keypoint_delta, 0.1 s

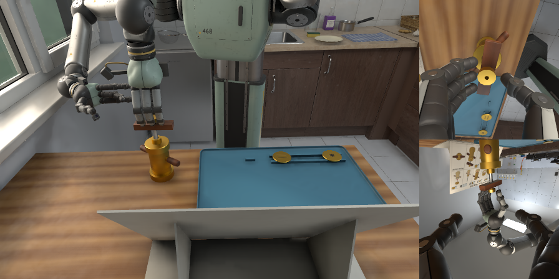R -316 335 714, 76 0 -64, 64 0 76, 80, tips 0 -50 145, 23 102 129, 0 48 147, -23 102 129. L -154 309 592, -1 100 2, -8 -2 100, 35, tips 0 27 145, 23 -25 146, 0 -26 147, -23 -25 147. Base. Camera 505, -2 55 84, 100 3 0

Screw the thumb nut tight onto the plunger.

R500500500503500503497500497t500500500i500500500m500501500r500500500 L500497500495500496504500506t500501500i500500500m500500500r500500500 B500500500
